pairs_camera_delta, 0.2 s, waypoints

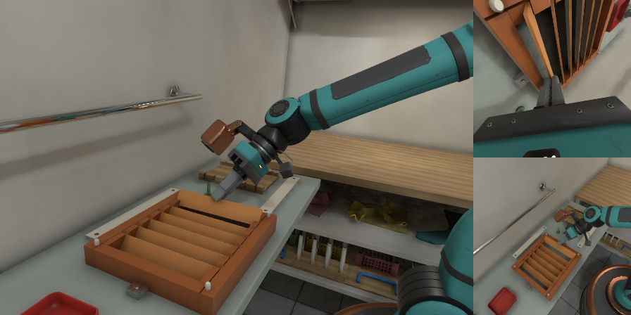R -38 82 679, -68 72 -8, -31 -38 -87, 2. Camera 345, 6 -95 -30

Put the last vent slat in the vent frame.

position x=-5 y=+18 z=-6 rotation rx=+0.2 ry=+0.3 rz=+0.7 grip=-2
